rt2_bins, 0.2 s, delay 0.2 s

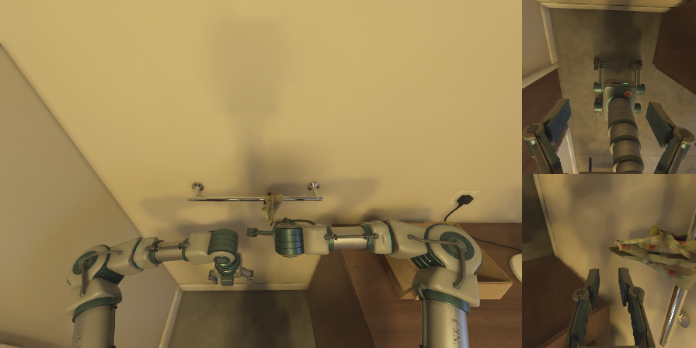R 519 -64 1017, 65 1 -76, 76 1 65, 26. L 379 91 933, 0 0 -100, 0 -100 0, 96. Base. Head 0 40. Camera 138 0 1587, 76 0 -65, 0 -100 0

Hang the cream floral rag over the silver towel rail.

0 101 121 133 127 128 128 14 128 128 128 128 128 128 0 128 128 128 128 128
